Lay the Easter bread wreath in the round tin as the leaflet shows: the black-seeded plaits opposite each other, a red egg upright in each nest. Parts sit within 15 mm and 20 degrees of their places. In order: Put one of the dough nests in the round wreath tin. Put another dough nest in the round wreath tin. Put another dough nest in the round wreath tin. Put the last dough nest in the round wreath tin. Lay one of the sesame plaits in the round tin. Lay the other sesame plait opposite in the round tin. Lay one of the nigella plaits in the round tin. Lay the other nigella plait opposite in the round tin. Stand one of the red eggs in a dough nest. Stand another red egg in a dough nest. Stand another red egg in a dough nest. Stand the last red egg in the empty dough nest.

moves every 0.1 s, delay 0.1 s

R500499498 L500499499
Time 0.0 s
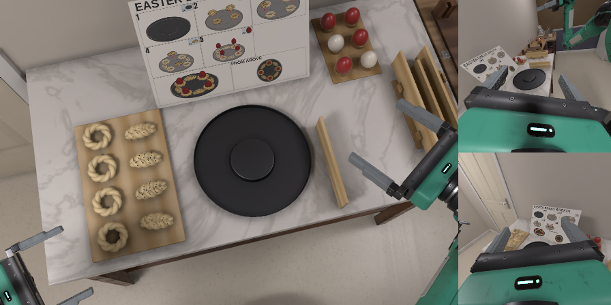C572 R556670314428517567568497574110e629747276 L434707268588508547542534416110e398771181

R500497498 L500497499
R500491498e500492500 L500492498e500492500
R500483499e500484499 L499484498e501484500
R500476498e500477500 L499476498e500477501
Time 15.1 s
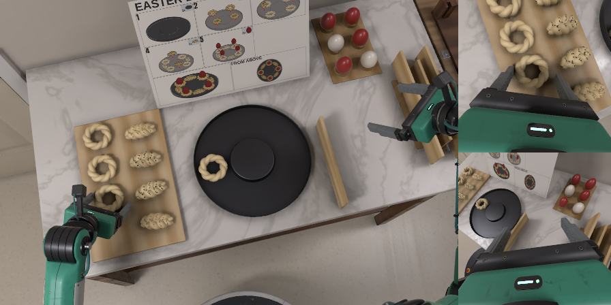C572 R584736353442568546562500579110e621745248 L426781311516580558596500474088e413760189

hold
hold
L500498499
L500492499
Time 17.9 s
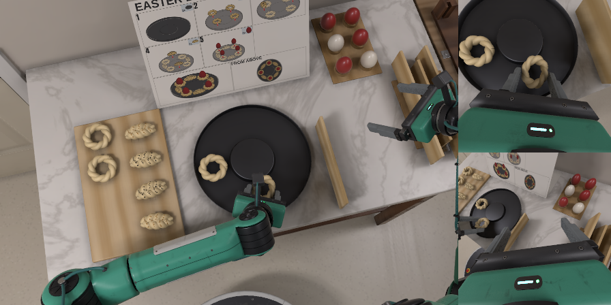C572 R584736353442568546562500579110e621745248 L520778316515580558597500476058e425733250

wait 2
L499502495e499497502
L499505491e497494503
L499508490e497493505
L500509491e498493505
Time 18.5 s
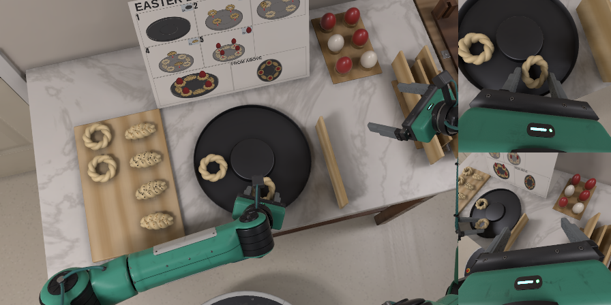C572 R584736353442568546562500579110e621745248 L520780314515580558597500476058e423731251

L499508494e499495505
L499505497500500500523e500497503
Le501499501
L500500499
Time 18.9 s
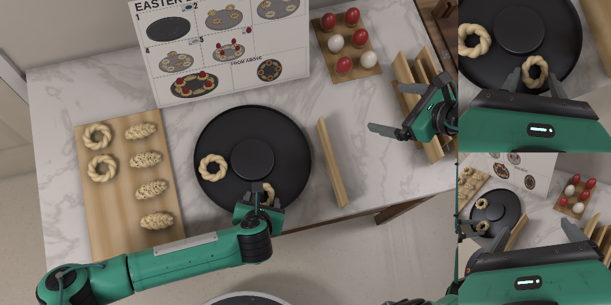C572 R584736353442568545562500579110e621745248 L520783312515580558597500476071e423730252

hold
L500499499
L499493499
L496486499501500500500
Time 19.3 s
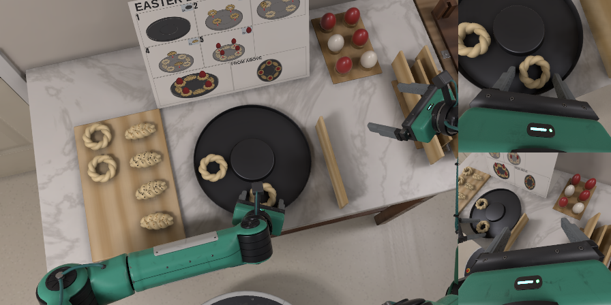C572 R584736353442568546562500579110e621745248 L520782312515580558597500476081e423730253

L484481501
L471479504502500499500
L457480506503500499500e460485495
L448484507504500499507e454484490
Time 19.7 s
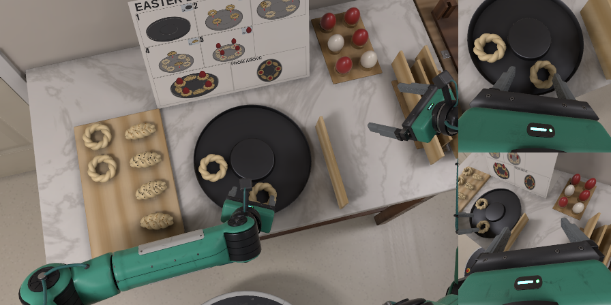C572 R584736353442568545562500579110e621745248 L509774314515578560597500476081e412726252

L444487508504500499500e452484485
L443489508503500499500e454484481
L444491508503500499500e457484479
L443492509504500499500e458484476
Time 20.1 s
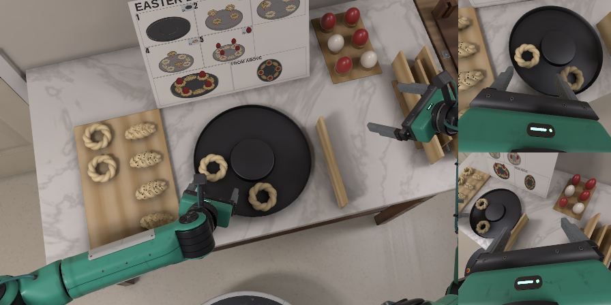C572 R584736353442568546562500579110e621745248 L485770317516575564597500476088e392719244

L444494508504500499500e461484474
L443494508504500499500e465483474
L443495508504500499500e467483473
L443496508504500499500e470483473
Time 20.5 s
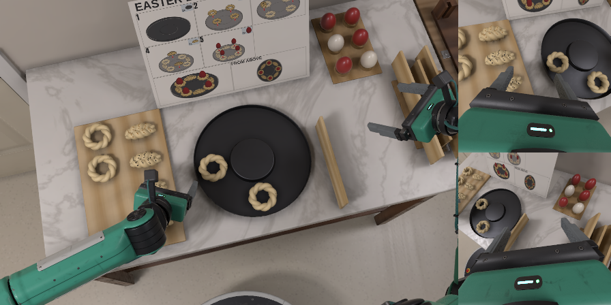C572 R584736353442568546562500579110e621745248 L464768321517572568597499476088e379713235

L444497508504500499500e473483474
L444498508503500500500
L444499508503500500500
L446499508504500499500e482485478
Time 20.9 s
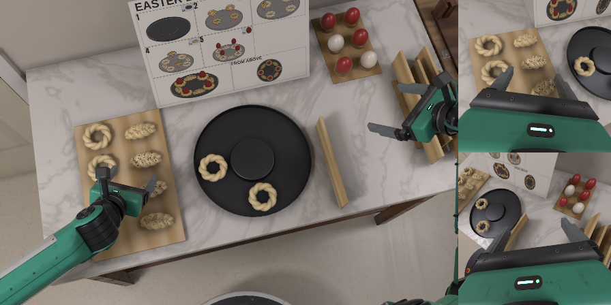C572 R584736353442568546562500579110e621745248 L441768325518568571597500476088e367706223

L452501506503500499500e486486482
L462501504503500499500e490488488
L474501503e494493493
L484501502
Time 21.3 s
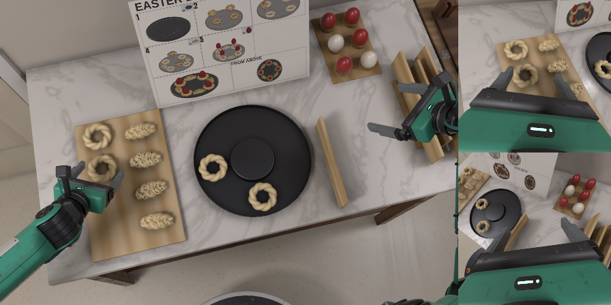C572 R584736353442568546562500579110e621745248 L421768328519564574597499476088e361700215

L493500500
hold
hold
hold
hold
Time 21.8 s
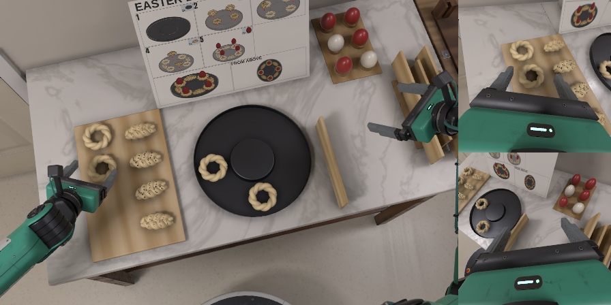C572 R584736353442568546562500579110e621745248 L419768328519564574597500476088e360699214

hold
hold
L501499499
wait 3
L500504502
L500509505
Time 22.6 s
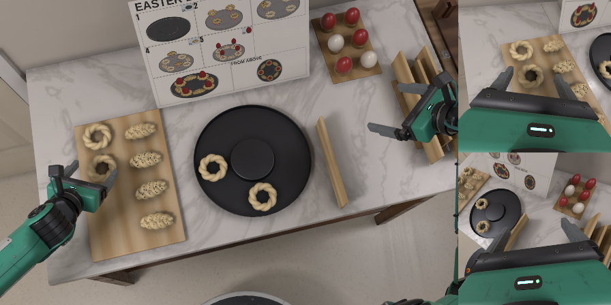C572 R584736353442568546562500579110e621745248 L420769328519564574597500476088e361700215

L500516508
L501520510
L501520508e511520504
L501517505
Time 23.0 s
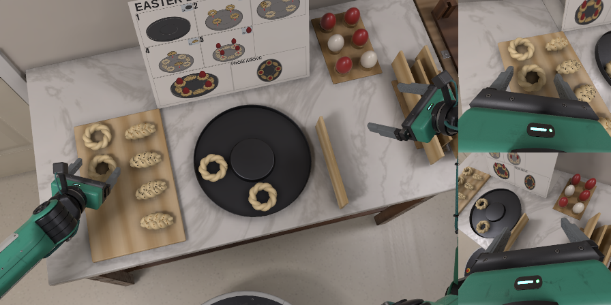C572 R584736353442568546562500579110e621745248 L420776332519564574597500476088e364706218

L500512501
L500507500501500501500
hold
hold
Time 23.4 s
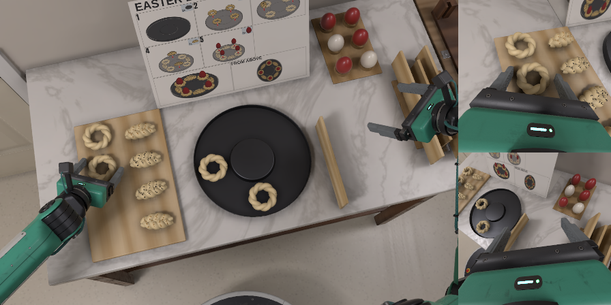C572 R584736353442568546562500579110e621745248 L420781333519564574597500476088e366710218

hold
L500499499500500500469
hold
hold
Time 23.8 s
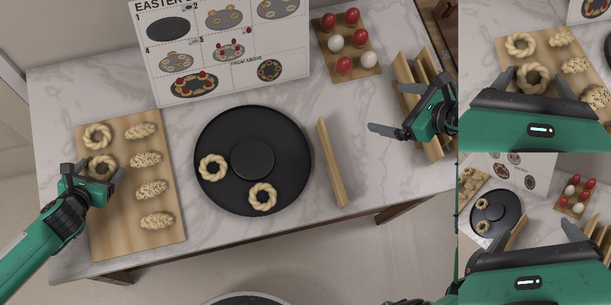C572 R584736353442568546562500579110e621745248 L420781333518564574597500476082e366710218

hold
L499498499
L499493499
L501486501
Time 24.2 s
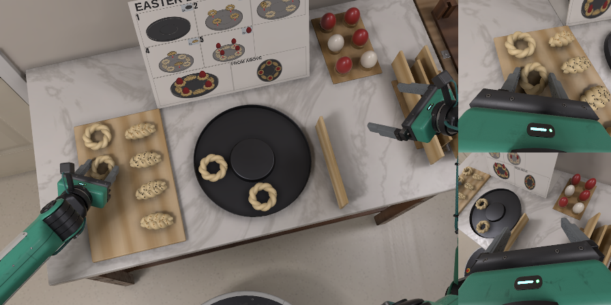C572 R584736353442568546562500579110e621745248 L420781333518564574597500476059e366709218

L509478506
L520475511
L534477516e511495525
L543482519500501500500e518500531
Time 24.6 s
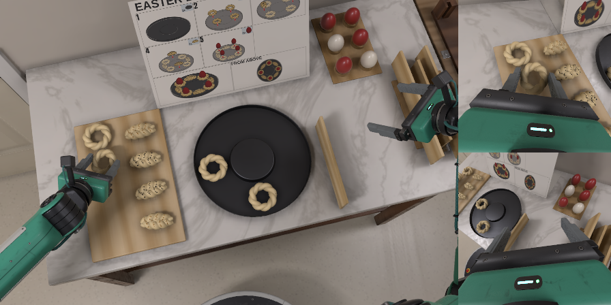C572 R584736353442568546562500579110e621745248 L426772337518564574597500476059e368706223

L550487519e524506533
L551491518e528510532
L551495517e531511531
L552498516500501500500e533511531
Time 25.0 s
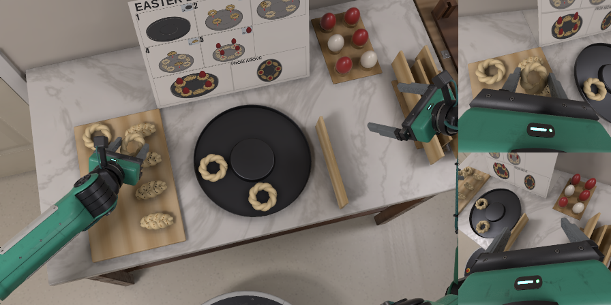C572 R584736353442568545562500579110e621745248 L446768345519564574597500475059e379710237

L552500516e536511530
L552501516e538511528
L553502516501501499500e541510527
L552504515e543510525
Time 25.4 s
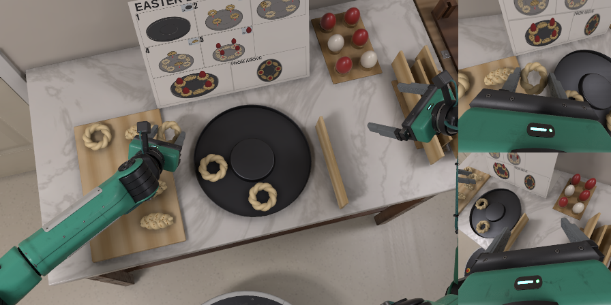C572 R584736353442568546562500579110e621745248 L468768353520564574596500473059e394714249

L552505515500501500500e546509524
L551506515e547508521
L551509515500501500500e550507520
L548511513e549506516
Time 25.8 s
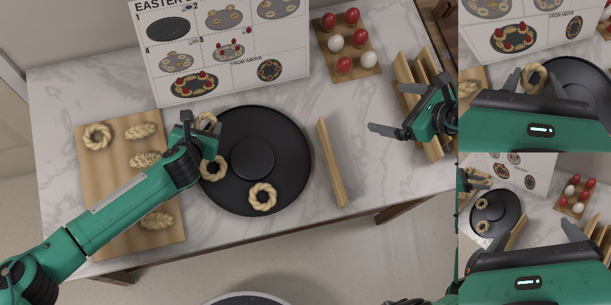C572 R584736353442568546562500579110e621745248 L491771360521564573596500472059e414718258

L539511511e543505512
L531510508e537504508
L520509505
L511506502
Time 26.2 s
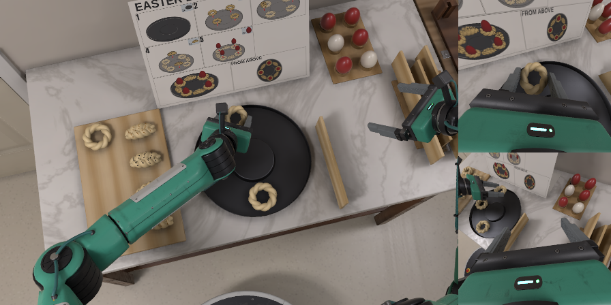C572 R584736353442568546562500579110e621745248 L507776365522564573596500472059e429719262

L504503500
L501500499501501500500
hold
hold
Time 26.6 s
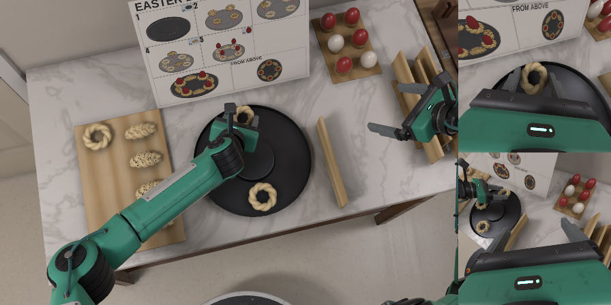C572 R584736353442568546562500579110e621745248 L509778366522564574596500471059e431720262

hold
hold
L499498499
hold
hold
L499498498
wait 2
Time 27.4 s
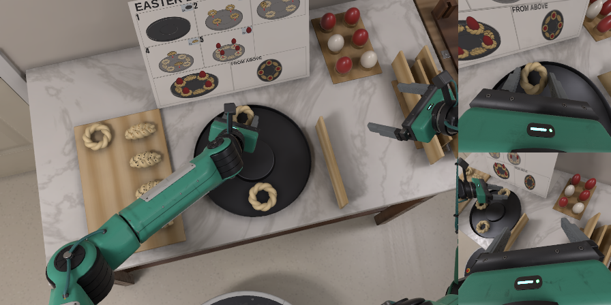C572 R584736353442568546562500579110e621745248 L508778366522564574596500471059e430720262

L500505497
L501511496499500500500
L501511496
L500508498500500499522
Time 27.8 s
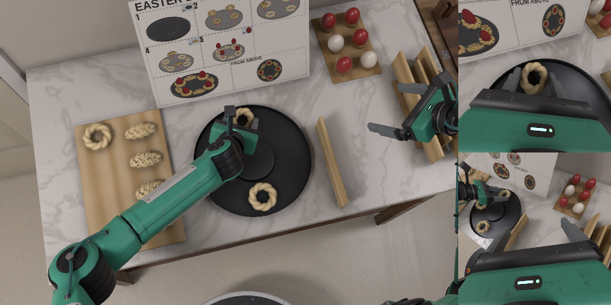C572 R584736353442568546562500579110e621745248 L509781365522565573596500471059e432721261

hold
hold
hold
L499498498
L499493498
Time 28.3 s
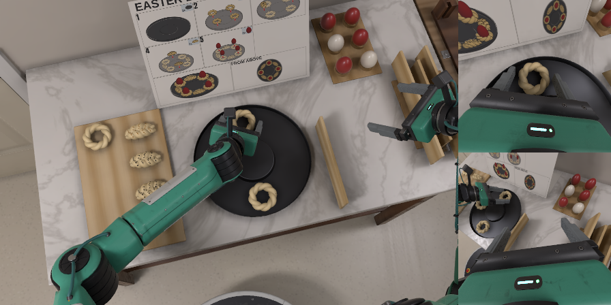C572 R584736353442568546562500579110e621745248 L509782365523564573596499471081e432722261

L497486498
L488479497500499500500
L476475495
L462477493500498500500e463488497
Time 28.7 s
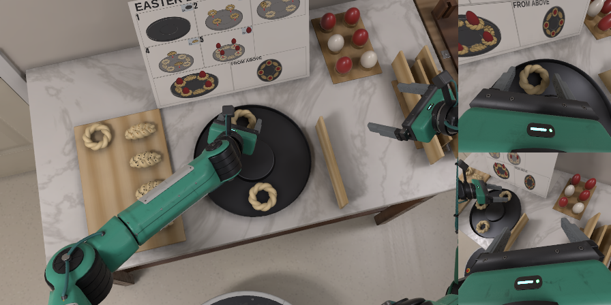C572 R584736353442568545562500579110e621745248 L507778364522564573596499471081e428721261

L452481492500497500507e458489493
L447485491500497500500e456491488
L447488491500497500500e458492485
L446491490e460492483
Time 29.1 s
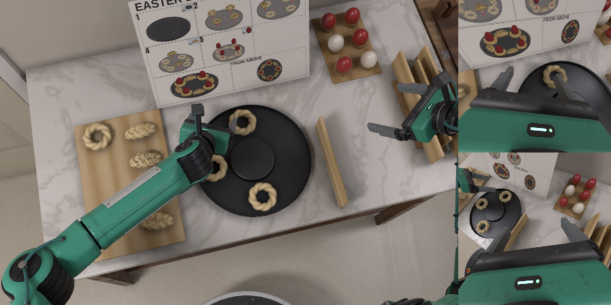C572 R584736353442568545562500579110e621745248 L485769361519565574597500475088e406716256

L446493491500498500500e462492481
L446495491500497500500e465491481
L445496490500497500500e466491480
L445497490500497500500e468491478
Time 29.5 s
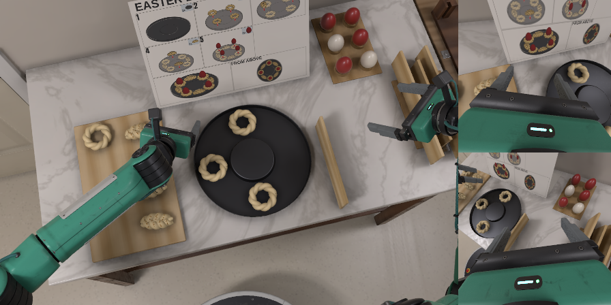C572 R584736353442568546562500579110e621745248 L463767357516565575598500479088e390712247

L445498490500497500500e470490478
L446499490501497500500e472490478
L445500490500497500500
L446501491500497500500
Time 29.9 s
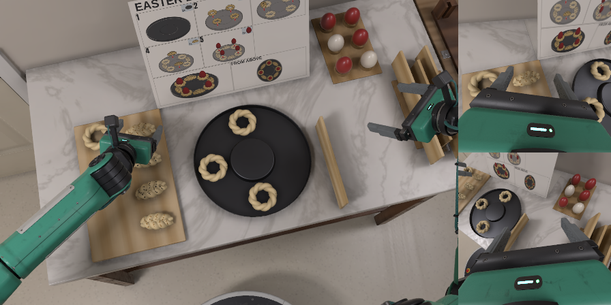C572 R584736353442568545562500579110e621745248 L440767353513564576599500483088e378708237

L449501491
L457502491500498500500e483490484
L465502493500498500500e487490489
L477502496
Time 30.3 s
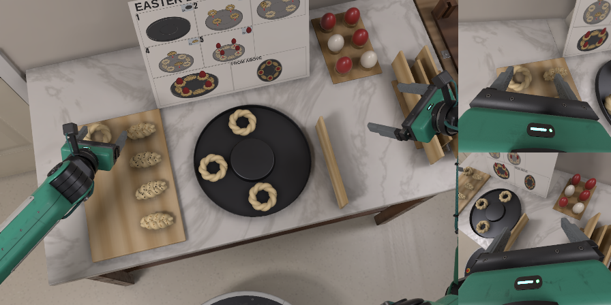C572 R584736353442568546562500579110e621745248 L420767350510564576599500487088e370704229

L484501497500499500500
L493499498
hold
hold
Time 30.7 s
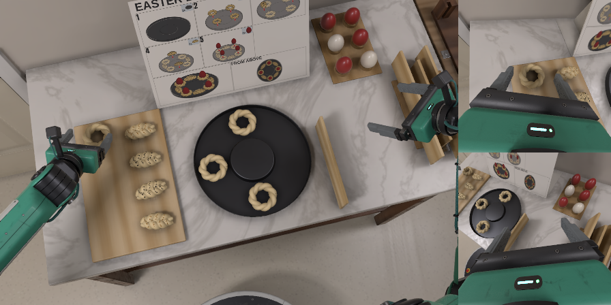C572 R584736353442568546562500579110e621745248 L414768349510564576599500488088e369704228

hold
hold
L500504501
L500509504
L501517508
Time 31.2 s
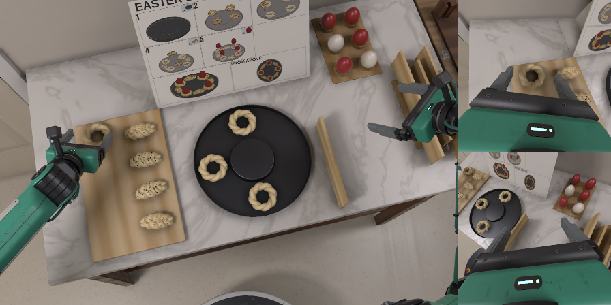C572 R584736353442568546562500579110e621745248 L414770350510565576599500488088e370705229

L502521510
L501521508
L500517504
L499512501
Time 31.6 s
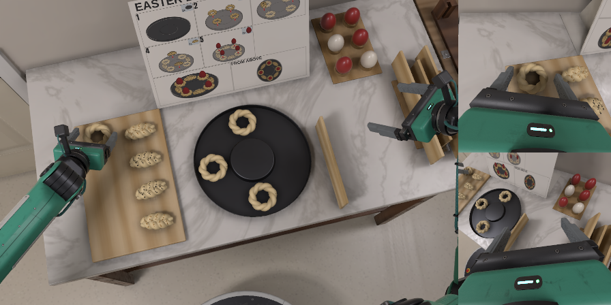C572 R584736353442568545562500579110e621745248 L415778354510565576599500488088e374709232

L500507499e504502503
L500502499
hold
hold
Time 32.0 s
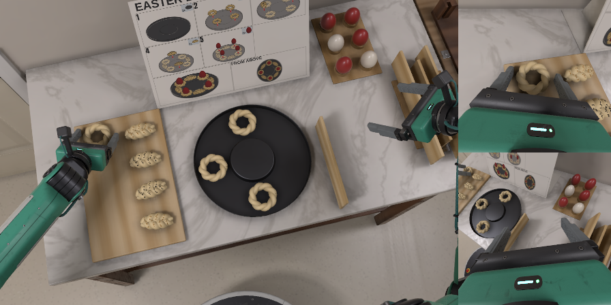C572 R584736353442568546562500579110e621745248 L415781354510564576599500488088e376710233

L499500498500500500469
hold
hold
L500499499
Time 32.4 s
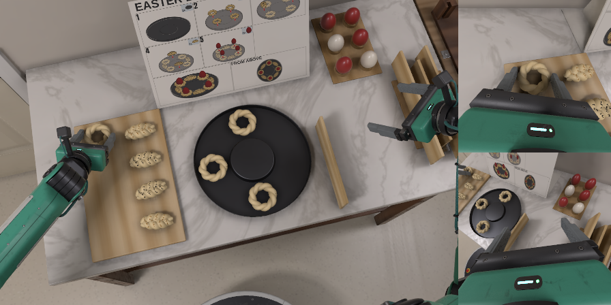C572 R584736353442568546562500579110e621745248 L415781354510564576599500488065e375710233

L500498499
L501492499
L503485499501501500500
L515477498501503500500
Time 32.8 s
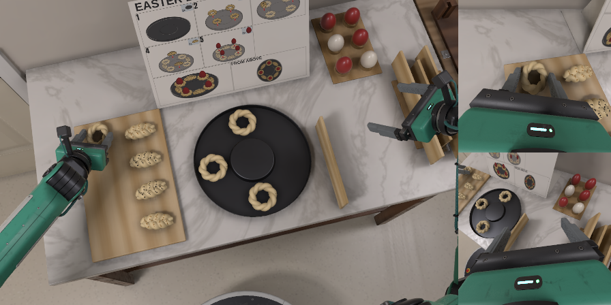C572 R584736353442568545562500579110e621745248 L415778354510564576599500487059e375709232

L529474497500505500500
L544476497500507500500e504490513
L553482496500508500500e509493516
L558486496500509500500e513497518
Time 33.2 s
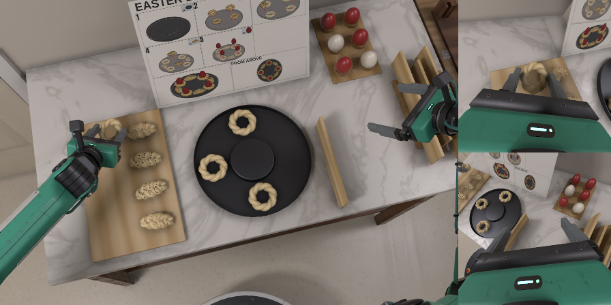C572 R584736353442568546562500579110e621745248 L432769353517564575598500478058e376706236

L558488496500509500500e516500519
L558492495500510500500e518501519
L559493494500510500500e520501520
L559495495500509500500e523502521
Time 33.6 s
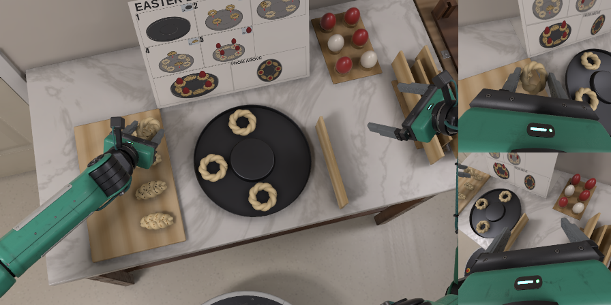C572 R584736353442568546562500579110e621745248 L454766352526564572594500466058e381706242

L559496495500509500500e525503521
L559497495500510499500e527503521
L558498495500510499500e528502521
L558500494500509500500e531501522
